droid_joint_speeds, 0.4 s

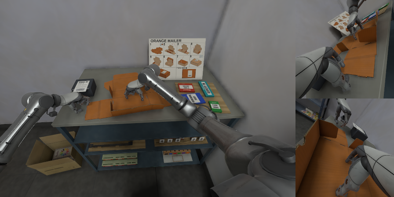R joints 42 27 -26 89 57 -77 -20, 708 -129 857, 2 1 -100, 51 86 2, 61, tips 10 -5 133, 14 97 135, 7 47 79, -11 44 70. L joints 38 38 -29 92 72 -58 -24, 717 166 866, 15 -22 -96, -52 81 -26, 17, tips 16 -27 123, 18 -74 124, 7 -47 80, -11 -44 71. Torso joints 706. Base. Head -19 44. Camera 127 -26 1409, 69 -24 -69, -32 -95 0

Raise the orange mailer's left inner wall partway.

[0.00, 0.00, 0.00, 0.00, 0.00, 0.00, 0.00, 0.56, 0.000, 0.000, 0.000, 0.000, 0.000, 0.000, 0.000, 0.000, 0.000, 0.000, 0.000, 0.000, 0.02, -0.04, -0.03, -0.07, 0.01, 0.01, -0.05, 0.84, 0.000, 0.000, 0.000, 0.000, 0.000, 0.000, 0.000, 0.000, 0.000, 0.000, 0.000, 0.000, 0.000, 0.000, 0.000, 0.000, 0.00, 0.00]
